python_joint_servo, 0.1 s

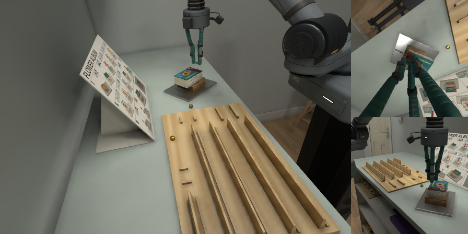R joints -21 86 39 75 -22 77 -100, 392 -341 126, 0 0 -100, -22 98 -1, 19. Torso joints 747. Camera 606 514 461, -9 -81 -58, -98 17 -9
arm.servo_j([-0.367, 1.503, 0.687, 1.304, -0.379, 1.352, -1.741])
arm.gripper.move(0.019)
torso.move(0.747)

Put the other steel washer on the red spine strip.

arm.servo_j([-0.399, 1.533, 0.723, 1.301, -0.365, 1.311, -1.725])
arm.gripper.move(0.000)
